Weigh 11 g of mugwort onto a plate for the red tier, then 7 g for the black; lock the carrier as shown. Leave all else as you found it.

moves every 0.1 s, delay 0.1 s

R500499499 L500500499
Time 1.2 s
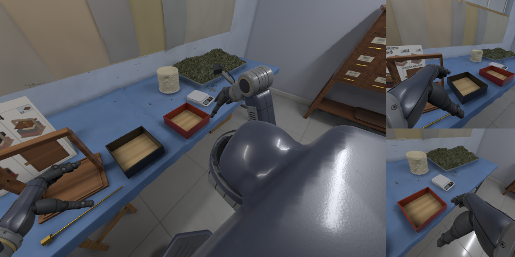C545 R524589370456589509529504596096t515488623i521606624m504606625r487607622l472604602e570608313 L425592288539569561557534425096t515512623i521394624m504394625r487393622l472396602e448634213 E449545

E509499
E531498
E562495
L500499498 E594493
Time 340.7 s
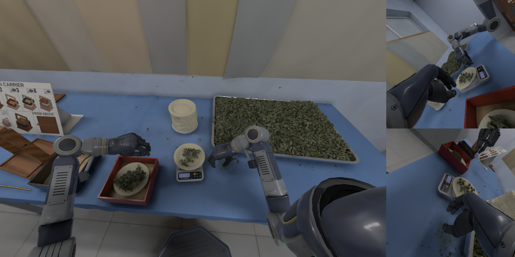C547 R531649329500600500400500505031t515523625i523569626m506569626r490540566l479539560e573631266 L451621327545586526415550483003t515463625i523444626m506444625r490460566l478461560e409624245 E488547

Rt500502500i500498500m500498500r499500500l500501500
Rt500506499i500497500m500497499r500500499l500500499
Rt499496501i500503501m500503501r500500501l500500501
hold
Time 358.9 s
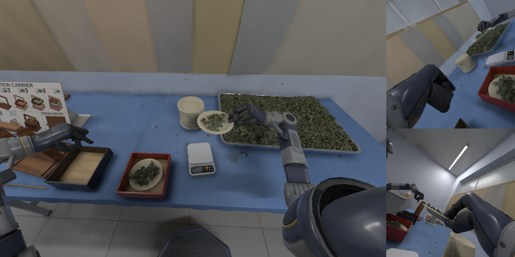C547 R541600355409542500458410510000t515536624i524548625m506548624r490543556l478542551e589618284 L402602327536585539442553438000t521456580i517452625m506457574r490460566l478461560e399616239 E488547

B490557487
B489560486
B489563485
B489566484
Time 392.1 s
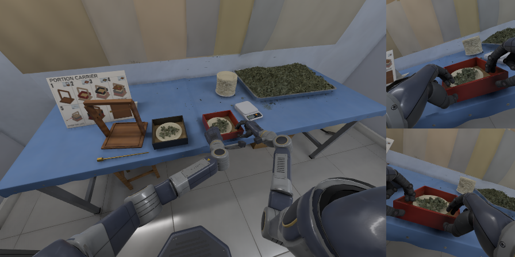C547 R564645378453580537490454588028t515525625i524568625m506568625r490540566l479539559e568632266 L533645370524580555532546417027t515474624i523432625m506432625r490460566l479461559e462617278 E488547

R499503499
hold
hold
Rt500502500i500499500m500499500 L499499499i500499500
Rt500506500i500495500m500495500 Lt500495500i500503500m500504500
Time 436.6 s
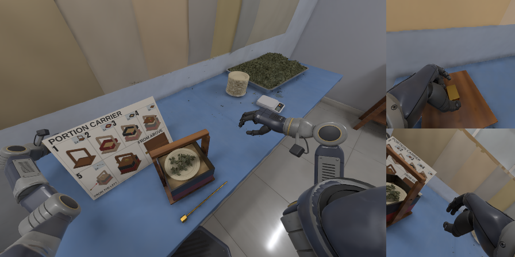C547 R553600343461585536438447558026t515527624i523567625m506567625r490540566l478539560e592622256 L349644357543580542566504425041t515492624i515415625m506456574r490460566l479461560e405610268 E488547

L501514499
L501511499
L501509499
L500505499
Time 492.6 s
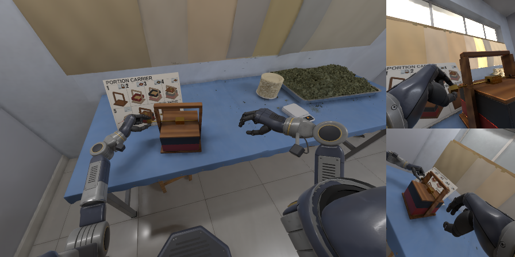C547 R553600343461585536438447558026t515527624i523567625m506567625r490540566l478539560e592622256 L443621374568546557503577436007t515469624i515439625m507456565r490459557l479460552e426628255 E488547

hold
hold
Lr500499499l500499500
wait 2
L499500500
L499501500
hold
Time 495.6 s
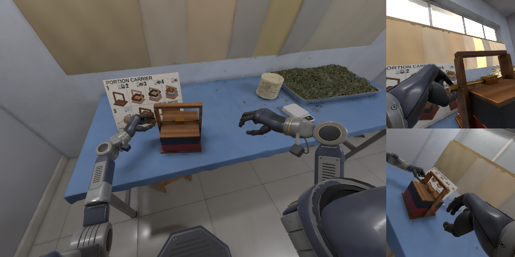C547 R553600343461585536438447558026t515527624i523567625m506567625r490540566l478539560e592622256 L449621374568546557502577436007t515469624i516439625m507455563r490457556l478458551e428629255 E488547

L505499499
hold
hold
hold
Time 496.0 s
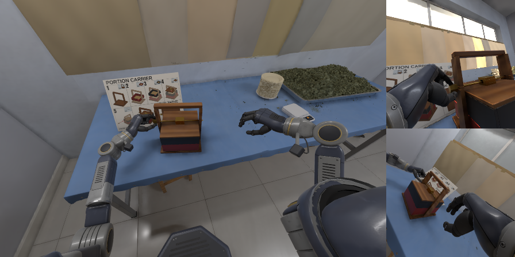C547 R553600343461585536438447558026t515527624i523567625m506567625r490540566l478539560e592622256 L451621374568546557502577436007t515469624i516439625m507455563r490457556l478458551e428629255 E488547

hold
hold
L499499499
hold
hold
L500499499
L501499499
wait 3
Lt501494499i501505499
L499499499t501500500i500501500
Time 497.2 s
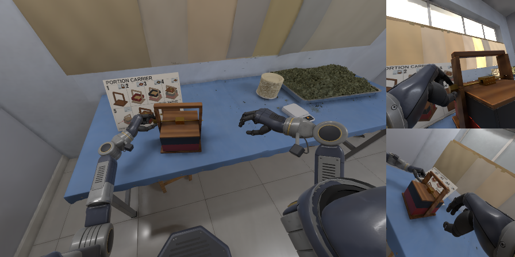C547 R553600343461585536438447558026t515527624i523567625m506567625r490540566l478539560e592622256 L451621374568546557503577436007t515469624i516439625m507455563r490457556l478458551e428629255 E488547

Lt500501500i500499500
Lt500502500i500497500
Lt500503500i500496500
Lt500508500i500492500m500500502r500501502l500501501
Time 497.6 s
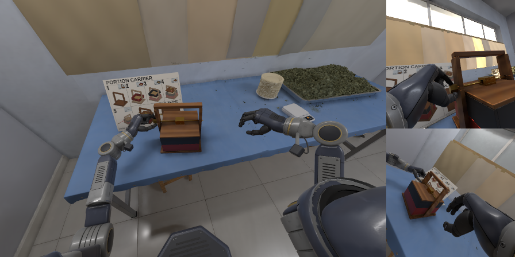C547 R553600343461585536438447558026t515527624i523567625m506567625r490540566l478539560e592622256 L451621374568546557503577436010t515471624i516437625m507455563r490457556l478458551e428629255 E488547

Lt500509500i499491500m500501507r500503503l500500503
Lm499502507r500502506l500501504
Lm499501507r500501504l501503504
L499499498i500498500m499500505r500500503l501502505
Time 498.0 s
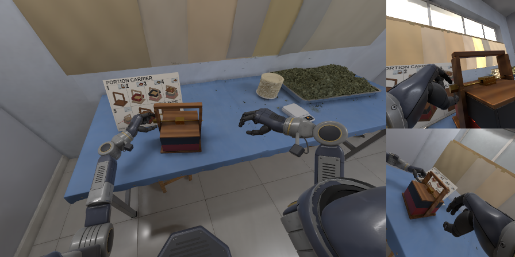C547 R553600343461585536438447558026t515527624i523567625m506567625r490540566l478539560e592622256 L451621374568546557503577436023t515480624i515427625m507456569r490460559l478459554e428629255 E488547

L492498498t500509500i500490500m500500502r500500502
L483496498t500518500i500482500m500500502r500500502
L479494498t500523500i500476500r500500502l500500502
L480494498t501521499i501480499r500500502
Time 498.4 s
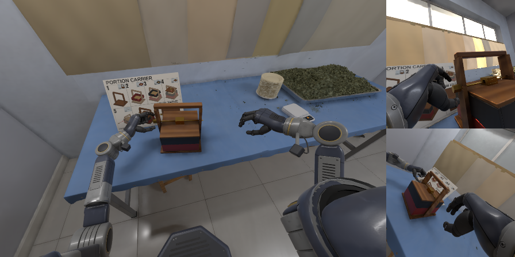C547 R553600343461585536438447558026t515527624i523567625m506567625r490540566l478539560e592622256 L447620374568546557503577436037t515489625i515417625m506457573r490460563l478461559e427629255 E488547

L481493494t500515498i500487498r500500502
L484490489i500494498e492500494
L489483480t500504499i500497499l501500500
L495477471
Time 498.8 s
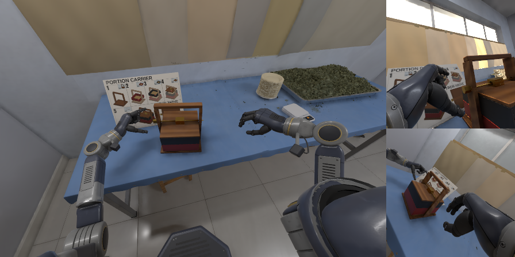C547 R553600343461585536438447558026t515527624i523567625m506567625r490540566l478539560e592622256 L439617372568546557503577436069t515511623i515396624m506457574r490460566l478461560e424628254 E488547

L499473464
L500470460
L501470459
L501470459
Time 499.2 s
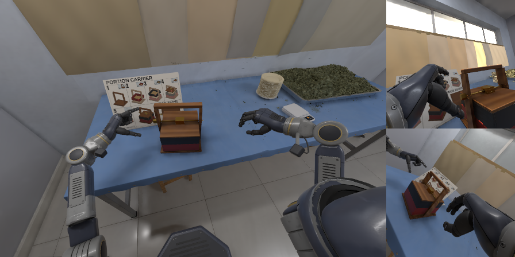C547 R553599343461585536438447558026t515527624i523567625m506567625r490540566l478539560e592622256 L438606357568546558503577436072t515513623i515394624m506457574r490460566l479461560e427632245 E488547

L500469458
L500471460
L501482475
L501494491
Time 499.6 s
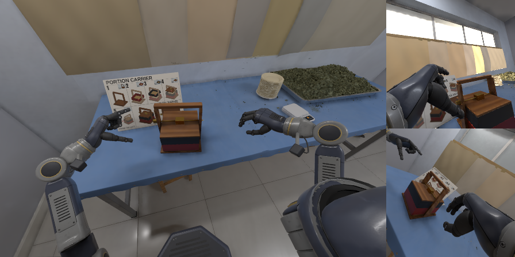C547 R553599343461585536438447558026t515527624i523567625m506567625r490540566l478539560e592622256 L438592339567546558503577436072t515513623i515394624m506457574r490460566l479461560e432634238 E488547

hold
hold
L499499499
hold
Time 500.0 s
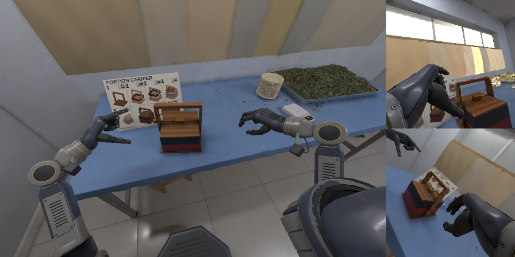C547 R553599343461585536438447558026t515527624i523567625m506567625r490540566l478539560e592622256 L438591337568546557503577436072t515513623i515394624m506457574r490460566l479461560e432634238 E488547

hold
hold
hold
hold
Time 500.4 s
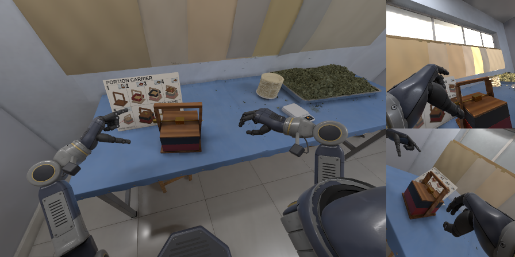C547 R553599343461585536438447558026t515527624i523567625m506567625r490540566l478539560e592622256 L438591337568546557503577436072t515513623i515394624m506457574r490460566l479461560e432634238 E488547

hold
hold
hold
hold
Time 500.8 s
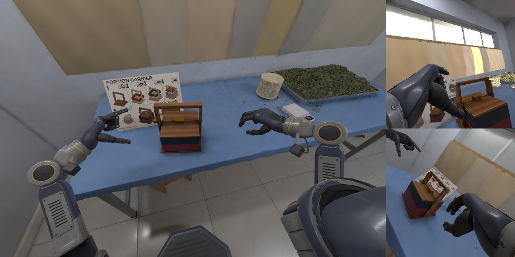C547 R553599343461585536438447558026t515527624i523567625m506567625r490540566l478539560e592622256 L438591337568546557503577436072t515513623i515394624m506457574r490460566l479461560e432634238 E488547

hold
hold
hold
hold
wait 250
done
